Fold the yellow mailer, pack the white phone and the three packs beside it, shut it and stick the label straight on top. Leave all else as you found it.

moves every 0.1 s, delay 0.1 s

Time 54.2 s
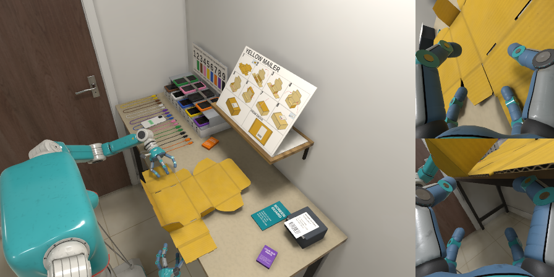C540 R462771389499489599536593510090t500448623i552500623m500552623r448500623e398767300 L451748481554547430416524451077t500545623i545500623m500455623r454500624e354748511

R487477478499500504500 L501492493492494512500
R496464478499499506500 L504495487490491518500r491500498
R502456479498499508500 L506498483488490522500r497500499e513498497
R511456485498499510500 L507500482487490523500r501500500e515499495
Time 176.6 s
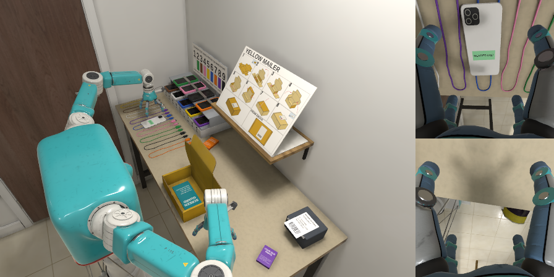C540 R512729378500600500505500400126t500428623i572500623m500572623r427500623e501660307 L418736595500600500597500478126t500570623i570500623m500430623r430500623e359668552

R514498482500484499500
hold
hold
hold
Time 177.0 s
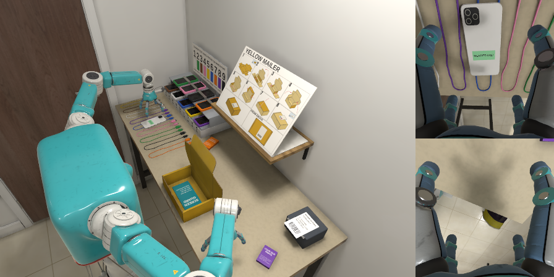C540 R515728374500600500519500402126t500428623i572500623m500572623r427500623e498658304 L418736595500600500597500478126t500570623i570500623m500430623r430500623e359668552

hold
hold
R499499501 L500498500
hold
L500498500
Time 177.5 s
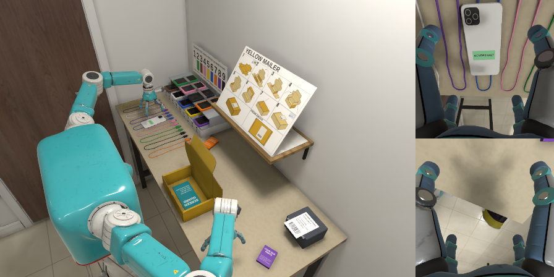C540 R515729374500600500519500402126t500428623i572500623m500572623r427500623e498659305 L418735595500600500597500478126t500570623i570500623m500430623r430500623e359668552

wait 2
L497515498500499500500t500496500i495500500m500504500r504500500
L493531497500497500500t500495500r505500500
L492537497500497500500i495500500m500504500r505500500
L493533497500498500500t500497500i495500500m500504500r505500500
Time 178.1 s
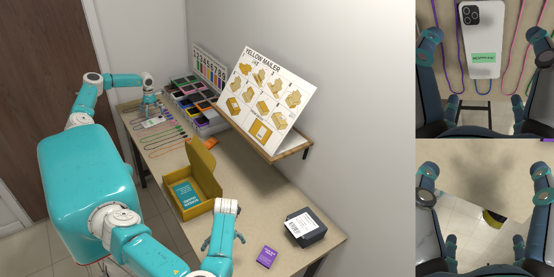C540 R515729374500600500519500402126t500428623i572500623m500572623r427500623e498659305 L416744594500600500598500480119t500566623i566500623m500434624r435500623e359672553

L495528497t500497500m500504500
L497522499500499500500
L499518500t500501500i498500500m500501500r502500500
L500515500t500496501i490500501m500508501r510500501
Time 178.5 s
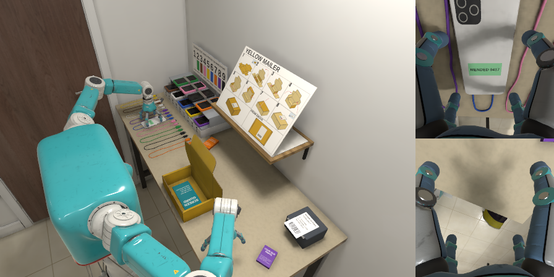C540 R515728374500600500519500402126t500428623i572500623m500572623r427500623e498659305 L414756593500600499598500482111t500563623i562500623m500438624r438500623e360677553

L499509500t500499500i501500500m500501500r499500500
Lt500495501i494500501m500506501r506500501
Lt500501499i504500499m500499499r496500499
hold
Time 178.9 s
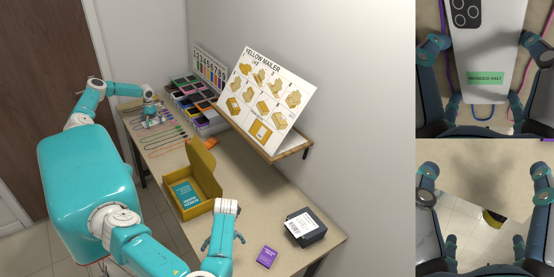C540 R515729374500600500519500402126t500428623i572500623m500572623r427500623e498659305 L415759594499600500598501482108t500561623i559500623m500439623r440500623e360678553

Lt500498499i497500499m500502499r502500499
Lt500494500i495500500m500505500r505500500
Li494500500m500506500
Lt500500501i493500501m500507501r507500501
Lt500501500i493500501m500507501
Li498500501r502500501
Lt500492500i487500501m500513501r512500501
Lt500483500i473500499m500526499r526500499
Lt500476499i462500495m500537496r537500496
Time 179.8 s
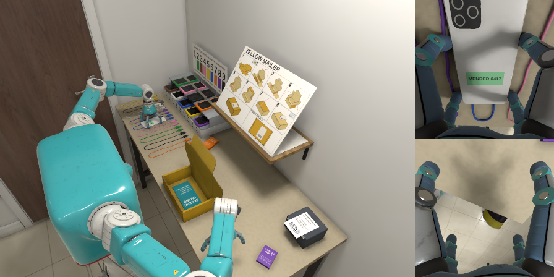C540 R515729374500600500519500402126t500428623i572500623m500572623r427500623e498659305 L414759594499600500598501482100t500557623i556500623m500444623r443500623e360678553

Lr536500495
Li465500495
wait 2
L500493499
L500484499
L500477499500500499500
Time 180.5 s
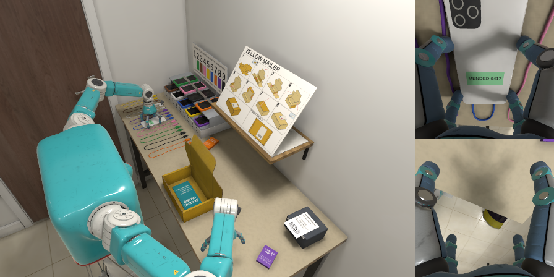C540 R515729374500600500519500402126t500428623i572500623m500572623r427500623e498659305 L414757594499600500598501482096t500555623i554500623m500446623r445500623e360676553

L499477499
L500484499
hold
hold
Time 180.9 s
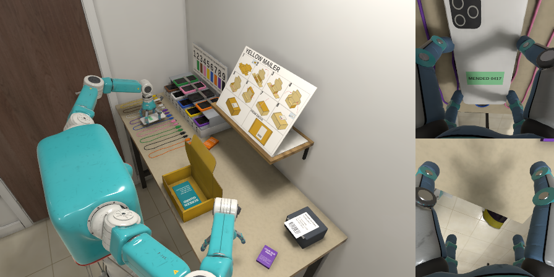C540 R515728374500600500519500402126t500428623i572500623m500572623r427500623e498659305 L414750593500600500598500482096t500555623i554500623m500446623r445500623e358673553

hold
L506488479500494500500
L513478457500488500500e489480497
L516473445500485500500
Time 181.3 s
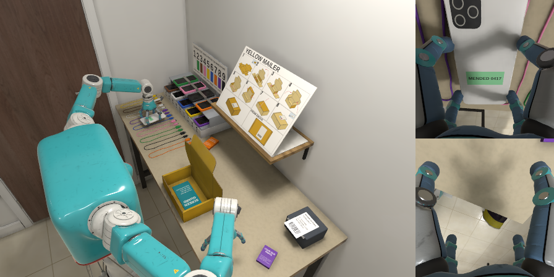C540 R515729374500600500519500402126t500428623i572500623m500572623r427500623e498659305 L417746585500600500600500490096t500556623i554500623m500446623r445500623e356669552

L517474442500483500500
L518478442499483500500
L518483441499483500500
L518488440499483501500
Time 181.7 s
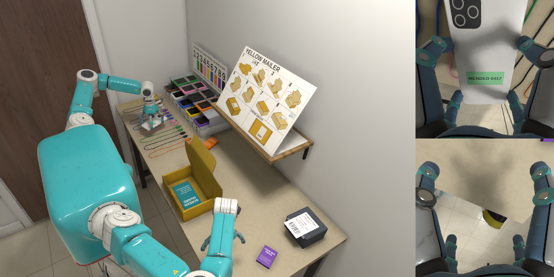C540 R515728374500600500519500402126t500428623i572500623m500572623r427500623e498659305 L425737560500600500599500515096t500556623i554500623m500446623r445500623e354664551

L518491439499484501500
L519494439500484500500e524502503
L519496439500483500500e530503503
L519496439500483501500
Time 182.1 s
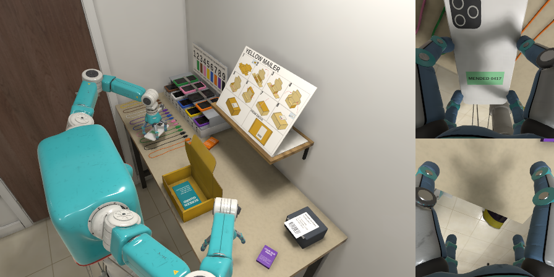C540 R515729374500600500519500402126t500428623i572500623m500572623r427500623e498659305 L433735534500600500593500538096t500556623i554500623m500446623r445500623e364665552

L519496439500483501500
L519497439499483500500
L519497439500483500500
L520496440500483500500
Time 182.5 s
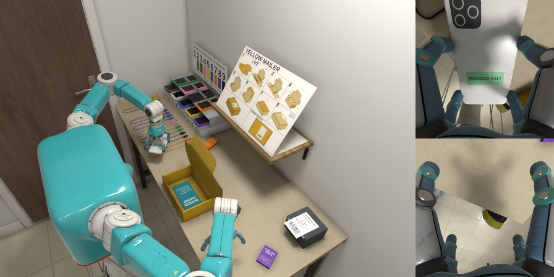C540 R515728374500600500519500402126t500428623i572500623m500572623r427500623e498659304 L442734508500600500580500559096t500556623i554500623m500446623r445500623e384670552

L522497441500483500500e559506483
Re500497501 L524498441500483500500
L526498443500483500500
L529499444500483500500
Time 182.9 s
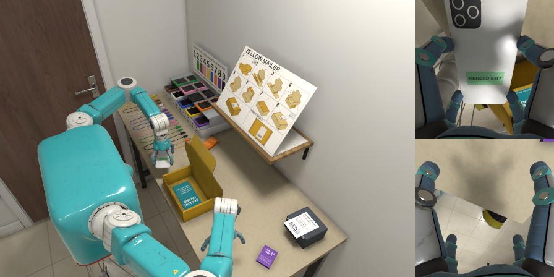C540 R515728374500600500519500402126t500428623i572500623m500572623r427500623e498658305 L452733482500600500563500577096t500556623i554500623m500446623r445500623e410673542

L531500445500484500500
L533500445500484500500
L533500446500484500500
L533500446500483499500
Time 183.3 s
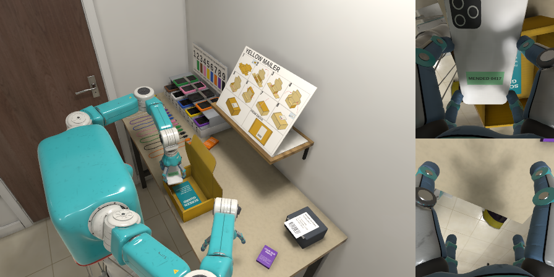C540 R515729374500600500519500402126t500428623i572500623m500572623r427500623e498658305 L466734458499600500543500590096t500556623i554500623m500446623r445500623e431675523

L531500449500484499500
L519500468500491499500
L506499489
hold
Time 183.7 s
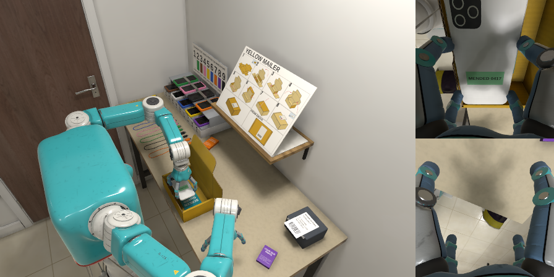C540 R515729374500600500519500402126t500428623i572500623m500572623r427500623e498658305 L474735444500600500529500596096t500556623i554500623m500446623r445500623e440676509

L499498501499500500500i466499495m499534496r534499496
Li466499495m499534496r534499496
L501499500i466499495m499534496r534499496
R499498500 L508507504i466499495m499534496r534499496
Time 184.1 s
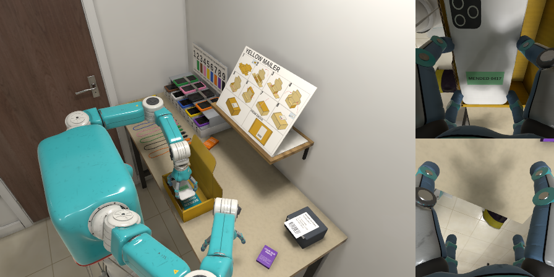C540 R515729374500600500519500402126t500428623i572500623m500572623r427500623e498658305 L475735444500600499529501596096t500556623i554500623m500446623r445500623e439677509

L515517507i466499495m499534496r534499496
L513525506i466499495m499534496r534499496
L507528503i466499495m499534496r534499496
L502527501i466499495m499534496r534499496
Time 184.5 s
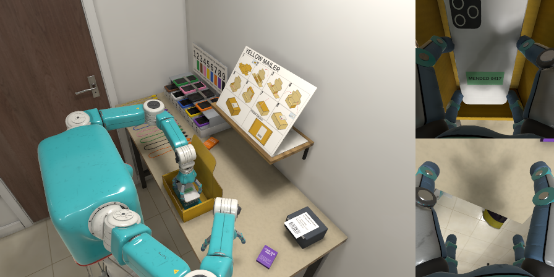C540 R515728374500600500519500402126t500428623i572500623m500572623r427500623e498658305 L480745447499600499529501596096t500556623i554500623m500446623r445500623e440682508

L500524500i466499495m499534496r534499496
L499520499i466499495m499534496r534499496
L499514499i466499495m499534495r534499495
L499507500i466499495m499534495r535499495
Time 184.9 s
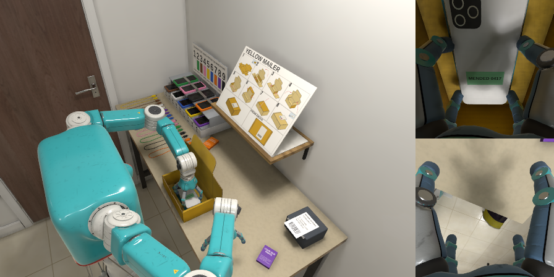C540 R515728374500600500519500402126t500428623i572500623m500572623r427500623e498658305 L480755446500600499529501596096t500556623i554500623m500446623r445500623e439688507

Li466499495m499534496r534499496
Li466499495m498533496r534499496
Li466499495m498533496r535499496
L499499500t500484500i474499498m499526498r526499498
Lt500494500i491500500m500509500r509500500
L499498500t500501500i501500500m500499500r499500500
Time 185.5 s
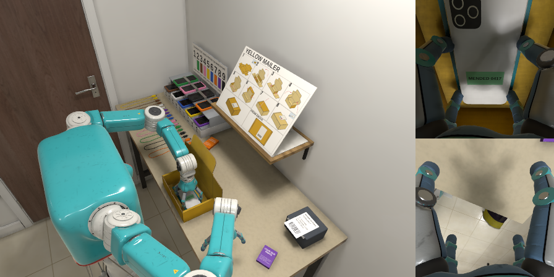C540 R515728374500600500519500402126t500428623i572500623m500572623r427500623e498658305 L480755447500600500529500596098t500556623i555500623m500445623r444500623e439688507

Lt500502500i502500500m500498500r498500500
L500497500t500503500i503500500m500497500r497500500
Lt500504500i503500500m500497500r496500500
L500493499t500506500i507500500m500493500r493500500
L499475499
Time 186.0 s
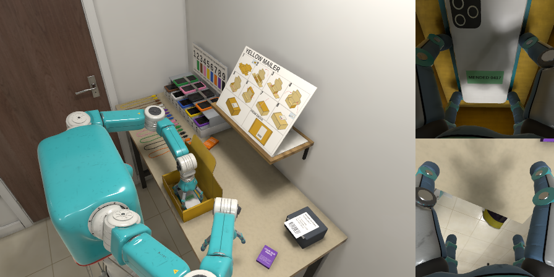C540 R515728374500600500519500402126t500428623i572500623m500572623r427500623e498658305 L480754447500600500529500596108t500561623i559500623m500440623r439500623e439687507

L496457499t500502500i504500500m500497500r498500500
L488453497501501500500t500499500i501500500
L479460498502503499500
L472475516505508498500
